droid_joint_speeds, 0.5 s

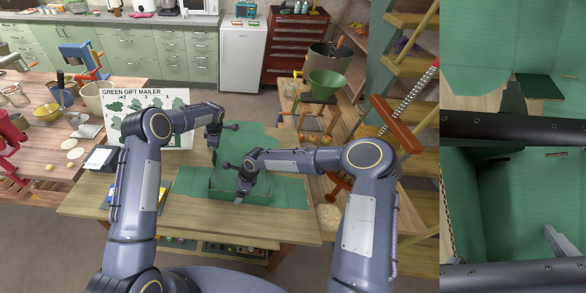R joints -1 65 28 89 -52 44 -36, 488 28 15, 1 21 -98, 100 6 2, 99. L joints -1 61 9 60 -35 57 -65, 658 159 78, 15 1 -99, -99 -6 -15, 0. Torso joints 525. Base. Head 11 47. Camera 51 16 740, 67 14 -73, 20 -98 0

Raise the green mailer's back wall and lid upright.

[0.00, 0.00, 0.00, 0.00, 0.00, 0.00, 0.00, 0.12, -0.05, -0.35, -0.04, 0.60, -0.03, -0.19, 0.21, 1.00, 0.000, 0.000, 0.000, 0.000, 0.00, 0.00]
